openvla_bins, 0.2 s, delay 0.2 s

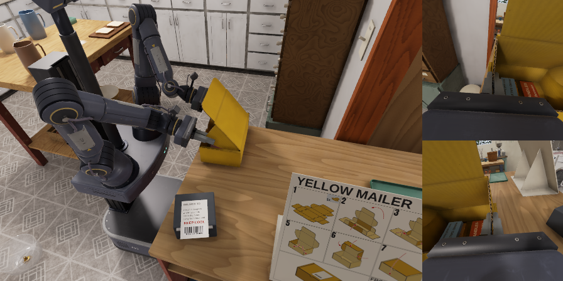R 2 -2 859, 94 34 -1, -26 70 -66, 2. L 48 -139 997, 95 32 2, -21 68 -70, 2. Base. Camera 710, -5 -71 -70

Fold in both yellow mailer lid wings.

128 128 128 128 128 128 1 128 128 128 128 128 128 45 128 128 128
